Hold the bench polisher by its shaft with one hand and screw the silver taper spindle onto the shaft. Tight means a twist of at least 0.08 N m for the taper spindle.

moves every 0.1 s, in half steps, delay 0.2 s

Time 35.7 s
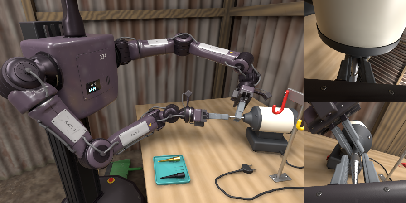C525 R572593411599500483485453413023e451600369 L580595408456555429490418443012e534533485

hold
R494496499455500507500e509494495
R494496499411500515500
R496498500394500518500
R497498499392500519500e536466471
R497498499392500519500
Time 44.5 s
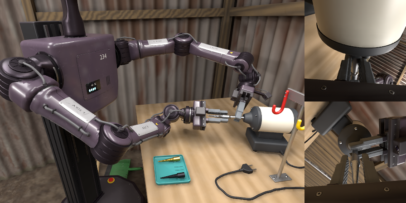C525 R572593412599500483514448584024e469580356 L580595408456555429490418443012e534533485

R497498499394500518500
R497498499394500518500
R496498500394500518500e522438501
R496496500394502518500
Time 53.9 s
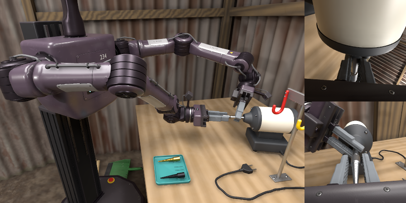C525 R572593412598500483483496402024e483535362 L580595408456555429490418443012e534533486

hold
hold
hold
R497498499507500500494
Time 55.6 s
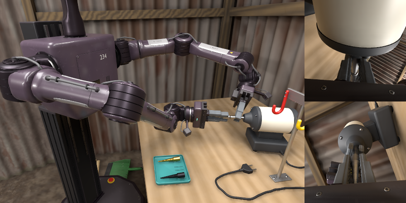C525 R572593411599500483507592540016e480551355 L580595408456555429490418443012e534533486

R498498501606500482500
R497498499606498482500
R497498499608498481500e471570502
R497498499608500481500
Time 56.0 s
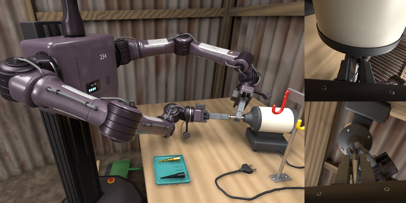C525 R572593411598500482517532593016e477564355 L580595408456555429490418443012e534533485

R497498499606500482500e468562513
R497498499606500482500
R497498499606500482500e467554518
R497498499608500481500
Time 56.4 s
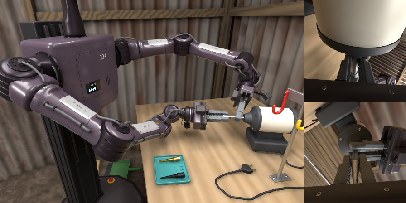C525 R572593411599500483515452586016e470578356 L580595408456555429490418443012e534533485

R497498499608500481500e467544523
R497498499606500482500
R497498499606500482500e467538530
R497498499608500481500
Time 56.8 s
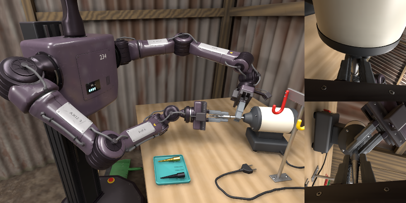C525 R572593411598500483504403523016e462590360 L580595408456555429490418443012e534533485

R497498499608500481500e467532534
R497498499608500481500e476522529
R497498499600500483510e489508516
R497498499562500490508
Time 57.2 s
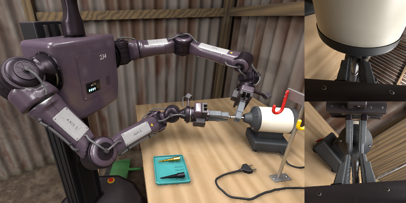C525 R573593411599500483490417445016e454598367 L580595408456555429490418443012e534533485

R497498499521500496500e503498501
hold
R497498499500500500500
hold
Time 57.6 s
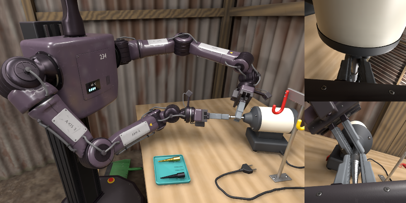C525 R573593411599500483485453413016e453599369 L580595408456555429490418443012e535533485

hold
hold
hold
hold
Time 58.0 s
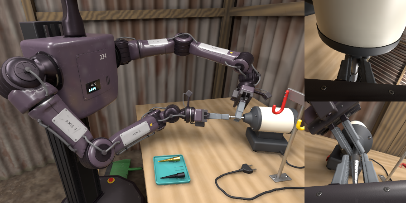C525 R573594411599500483485453413024e453599368 L580595408456555429490418443012e535533485

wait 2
R497496499455500507500e504496500
R497496499409500516500
R497498499394500518500e533472473
R497498499392500519500
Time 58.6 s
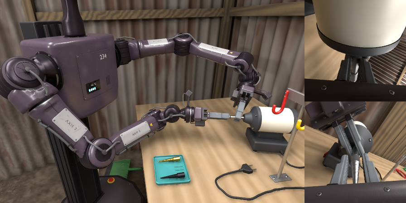C525 R573593412599500483487434426024e453599368 L580595408456555429490418443012e534533485

R498498497391500518500e538462470
R496498498392500519500
R496498498392500519500e536456478
R497498499394500518500
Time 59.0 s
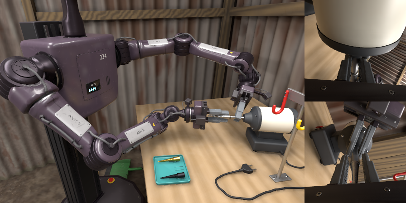C525 R573593411599500483500400499024e460592362 L580595408456555429490418443012e534533485

R499498498394500518500e536448483
R497498499392500519500
R497496499392500519500e535444488
R496498500394500518500
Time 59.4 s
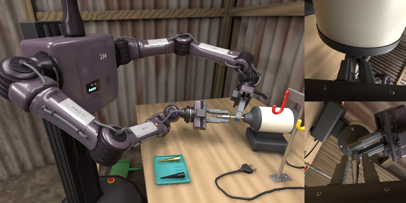C525 R573593411599500483512432572024e468582357 L580595408456555429490418443012e534533485

R497498502394500518500e530438496
R497498502392500519500
R497496499392500519500
R496498498394500518500e521438499
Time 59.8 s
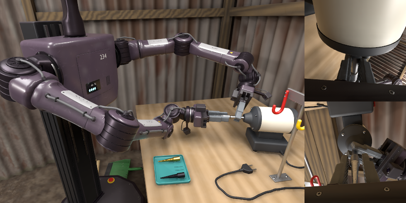C525 R573593412599500483517508598024e475569354 L580595408456555429490418443012e534533486

R497498499394500518500
R497498499394502518500
R496498500395502520500
R497498499395500520500
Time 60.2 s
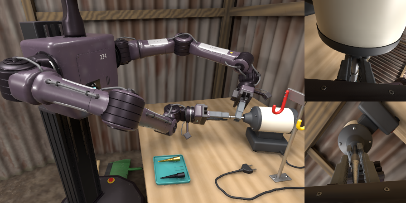C525 R573593411599499483511580560024e480554355 L580595408456555429490418443012e534533486

R497498499394500518500
R497498499394500518500
R497498499395500520500
R497498499395500520500
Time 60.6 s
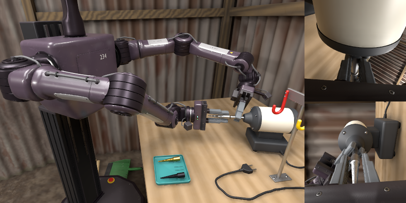C525 R573593412599499483498598482024e482544356 L580595408456555429490418443012e534533485

R497498499394500518500
R497498499394500518500
R496498498394502518500
R496498498400502517500
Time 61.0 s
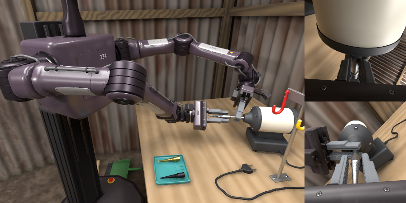C525 R573593412599500483486553417024e482538359 L580595408456555429490418443012e534533485

R497496499439500512500
R497498499480500505500
hold
R496498498502500499487
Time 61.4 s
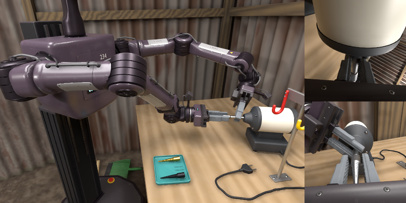C525 R573593412599500483483497401024e483534363 L580595408456555429490418443012e534533485

hold
R497498499
hold
hold
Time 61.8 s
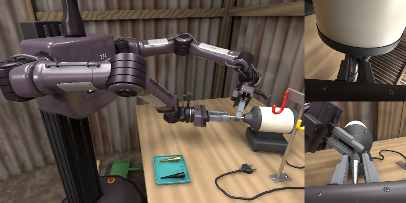C525 R572593411599500483483497401024e483534362 L580595408456555429490418443012e534533485

hold
R497498499506500499500
R497498499544500492494
R497498499587500484500
R497498499606500482500
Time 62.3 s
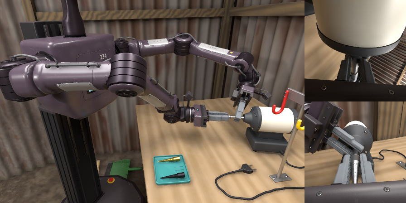C525 R573593411599500483483499401016e483534362 L580595408456555429490418443012e534533485

R497498499609500482500
R497498499608500481500
R497498499606500482500
R497498499607500484500
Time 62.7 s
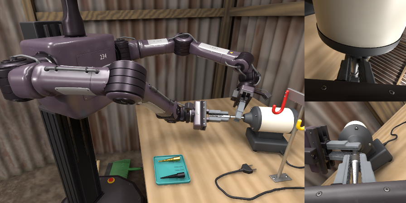C525 R573593411599500483487567427016e482538358 L580595408456555429490418443012e534533485

R497498499608500481500
R498498501608500481500
R498498501606500482500
R498498501606500482500
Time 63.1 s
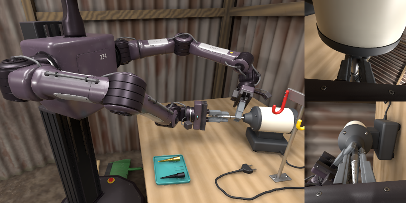C525 R573593411599500483500600499016e481545356 L580595408456555429490418443012e534533486

R498498501608500481500e486558497
R498498501608498481500
R498496501606498482500
R497496499606500482500e473572498
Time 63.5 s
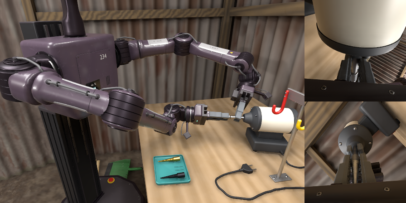C525 R573593411598500482513568572016e480555355 L580595408456555429490418443012e534533486

R497496499608500481500
R497496499608500481500e468568505
R497498499608498481500
R497498499606500482500e466558514
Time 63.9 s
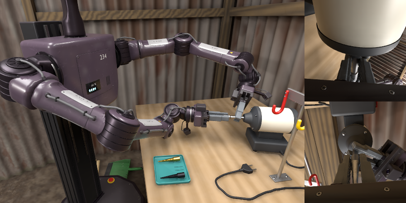C525 R573593411598500482517491598016e474570355 L580595408456555429490418443012e534533486

R497498499606500482500
R497498499608500481500e468550520
R497498499608500481500
R497498499606500482500e467542527
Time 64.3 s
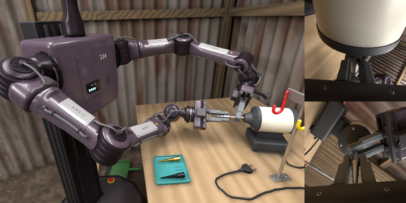C525 R573593411599500483511421560016e467584357 L580595408457555429490418443012e534533486

R497498499608500481500
R497498499608500481500e468536532
R497496499608500481500
R497498499606500482500e472526534
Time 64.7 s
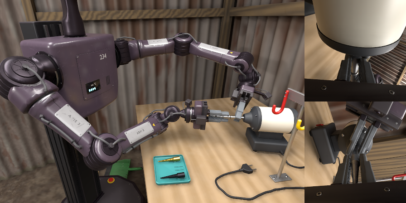C525 R573593411599500483497402482016e459594363 L580595408457555429490418443012e534533485

R497498499600500483510e485512521
R497498499562500490507
R497498499521500496500
hold
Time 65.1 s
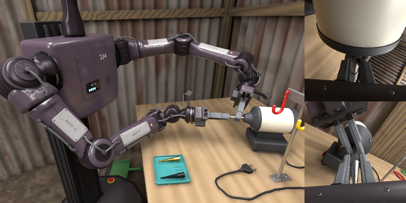C525 R573593411599500483486445418016e453599368 L580595408456555429490418443012e534533485

hold
hold
hold
hold
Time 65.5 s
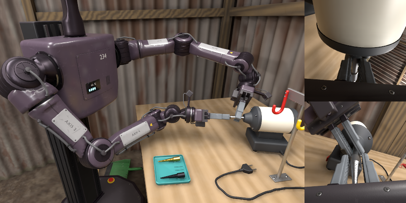C525 R573593411599500483485453413023e452600369 L580595408456555429490418443012e534533485

R496496500455500507500e510494496
R496496500409500516500
R496498498394500518500
R496498498394500518500e536466471
R497498499392500519500
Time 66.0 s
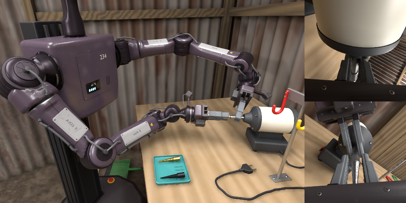C525 R573593412599500483490420441023e454598367 L580595408456555429490418443012e534533485

R499498498391500518500e538458474
R497498499393500516500
R497496499394500518500e537454480
R497498499392502519500
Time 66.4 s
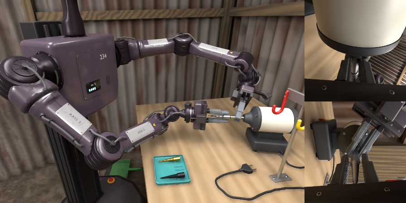C525 R573593411599500483503402519023e462590360 L580595408456555429490418443012e534533485

R498498497392502519500e536446485
R497498499392500519500
R497496499394500518500e532440487
R497498502394500518500
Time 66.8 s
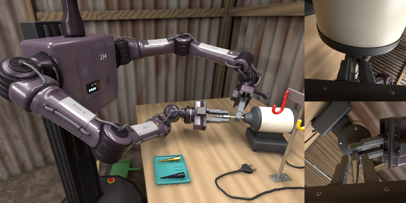C525 R573593411598500483515448584023e469580356 L580595408456555429490418443012e534533486

R497496499392500519500e527436495
R497498499392500519500
R497498499394500518500
R496498500395500520500e519440500
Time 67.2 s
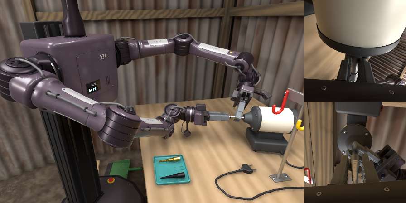C525 R573593411599499483516529594023e476566354 L580595408456555429490418443012e534533486

R496496500394502518500
R496498498394502518500
R497498499395500520500
R497498499395500520500
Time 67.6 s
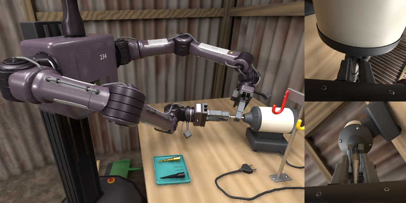C525 R573593412599499483508590542023e480551355 L580595408456555429490418443012e534533486

R497498499394500518500
R497498499392500519500
R497498499394500518500
R497498499394500518500
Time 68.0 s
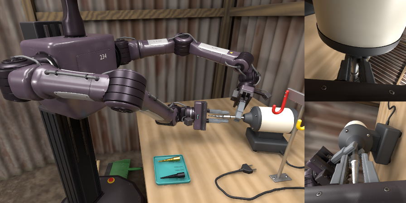C525 R573593411599499483494593463023e482542357 L580595408456555429490418443012e534533486

R497498499394502518500
R497498499394502518500
R497498499401502518500
R496496498439500512500
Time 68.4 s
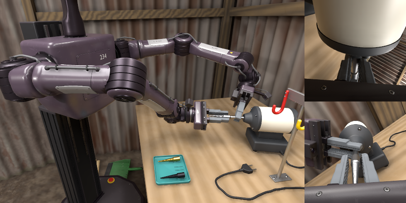C525 R573593412599499483484534407023e483537360 L580595408456555429490418443012e534533486

R496498498480500505500
hold
R497498499502500499488
R497498499
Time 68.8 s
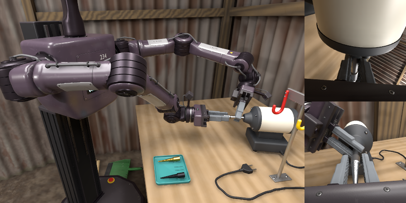C525 R573593411599500483483496402023e483534363 L580595408456555429490418443012e534533486

hold
hold
R497498499508500498500
R497498499547500492500
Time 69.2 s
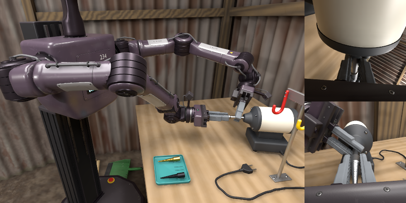C525 R573593411599500483483497401016e483534363 L580595408456555429490418443012e534533486

R497498499587500484494
R497498499604500483500
R497498499606500482500
R497498499608500481500
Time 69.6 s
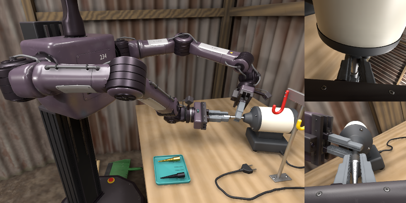C525 R573593411599499483485540410016e483536361 L580595408456555429490418443012e534533486

R497498499608500481500
R497498499609500482500
R498498501606500482500
R498498501606500482500
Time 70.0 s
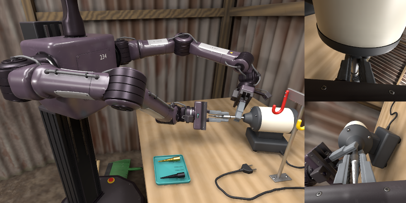C525 R573593411599500483495595469016e482541357 L580595408456555429490418443012e534533486

R498498501608500481500
R498498501608500481500
R498496501606498482500
R498496501606498482500
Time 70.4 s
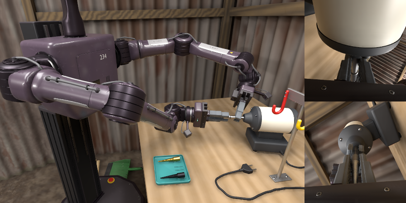C525 R573593411598500482509587548016e481550355 L580595408456555429490418443012e534533486

R498496501608500481500e476570499
R498496501608500481500
R497496499606498482500e473568502
R497496499606498482500
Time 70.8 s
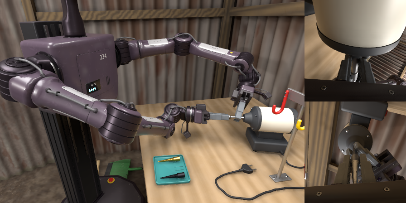C525 R573593411598500482517522596016e477563355 L580595408456555429490418443012e534533486

R497496499608500481500e467564511
R497496499608500481500
R497496499605500480500e468554520
R497496499605500480500
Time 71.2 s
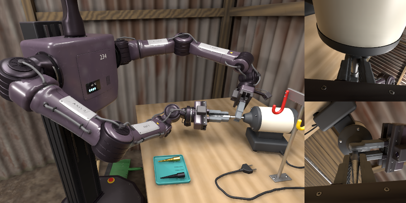C525 R573593411599500483514443581016e470578356 L580595408457555429490418443012e534533486

R497496499608500481500e468544524
R497496499608500481500
R497496499608500481500e468538532
R497498499608500481500
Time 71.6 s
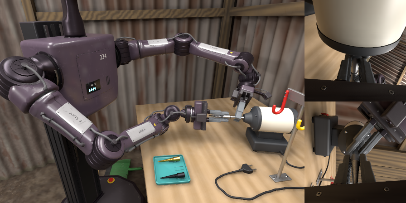C525 R573593411599500483502401513016e463589360 L580595408457555429490418443012e534533486

R497498499608500481500e468532536
R497498499608500481500e477522531
R497498499600500483510e491510515
R497498499562500490508
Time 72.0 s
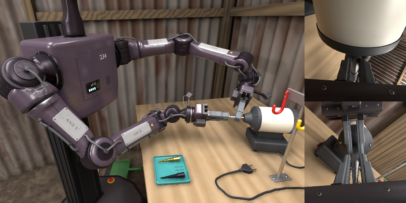C525 R573593411599500483489424436016e455598367 L580595408457555429490418443012e534533486

R497498499521500496500
hold
hold
hold
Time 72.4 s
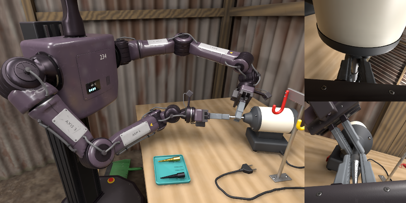C525 R573593411599500483485454413021e453600369 L580595408457555429490418443012e534533486

hold
hold
R497498499455500507500e510492496
R497498499409500516500
R498496497392500519500
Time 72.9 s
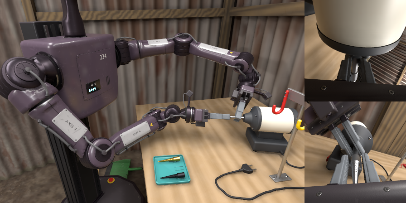C525 R573593412599500483485450415024e453599369 L580595408457555429490418443012e534533486

R498498497392500519500e538464470
R497498499393500516500
R497498499393500516500e538456474
R497498499392500519500
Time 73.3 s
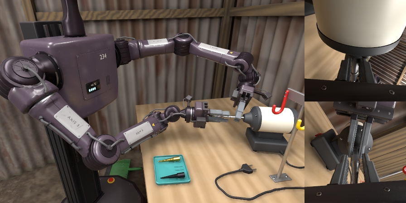C525 R573593411599500483496402478024e458594363 L580595408457555429490418443012e534533486

R499496498392502519500e537452480
R497498499392500519500
R497496499394500518500e536446485
R496498500394500518500
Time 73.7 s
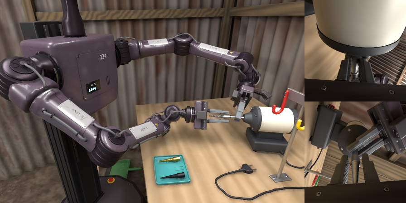C525 R573593411599500483510418557024e466584358 L580595408457555429490418443012e534533486

R497498499392500519500e533438492
R497498499394500518500
R497496499394500518500
R496498500394502518500e522438501
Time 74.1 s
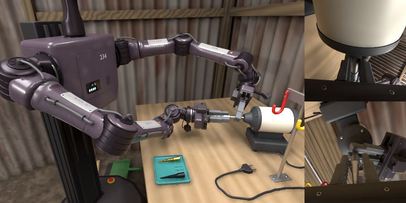C525 R573593411599500483517488598024e474572355 L580595408457555429490418443012e534533486

R497498499394502518500
R497496499392500519500
R497498499393500521500
R496498500395500520500
